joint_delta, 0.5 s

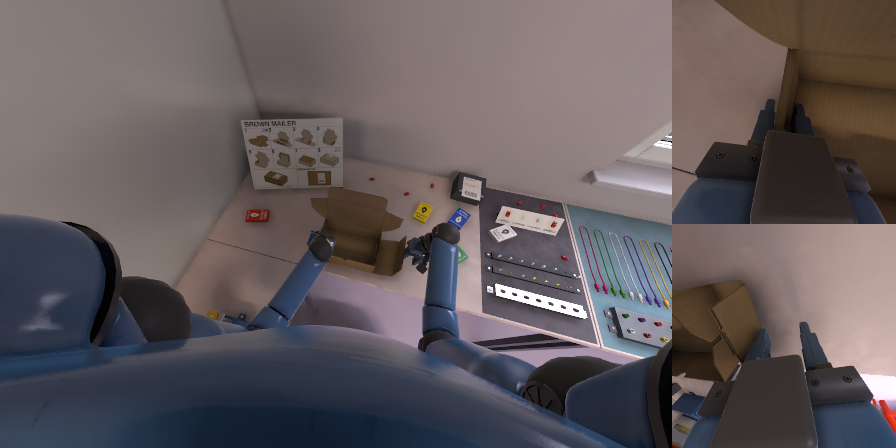R joints 6 5 90 14 -96 1, 469 -204 44, 2 24 -97, -9 -97 -24, 44. L joints -20 -6 91 -26 -54 20, 514 141 30, 62 15 -77, -8 -96 -25, 27. Torso joints 712. Base. Camera 95 11 872, 50 8 -86, 17 -99 0

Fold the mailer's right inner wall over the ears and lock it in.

R493503552650458547501 L499498489486517515498 B500500500
